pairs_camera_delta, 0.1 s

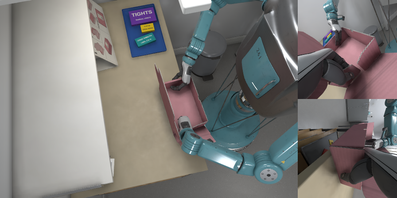R 125 -75 1206, -67 40 62, 22 91 -35, 9, tips 15 36 124, 21 59 125, 5 61 125. L 164 140 1112, 2 35 94, 18 92 -35, 0, tips 17 -40 123, 20 -53 125, 4 -52 124. Base. Camera 1135, -2 -35 -94

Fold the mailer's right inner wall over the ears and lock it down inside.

R: position x=+0 y=+0 z=+0 grip=+3 thumb thumb_x=+0 thumb_y=-2 thumb_z=+0 index index_x=+0 index_y=+2 index_z=+0 middle middle_x=+0 middle_y=+2 middle_z=+0 | L: position x=+0 y=+1 z=+2 rotation rx=+0.0 ry=+0.2 rz=+0.0 thumb thumb_x=+0 thumb_y=+1 thumb_z=+0 index index_x=+0 index_y=-2 index_z=+0 middle middle_x=+0 middle_y=-2 middle_z=+0 | base forward=+0 left=+0 turn_left=+0.0
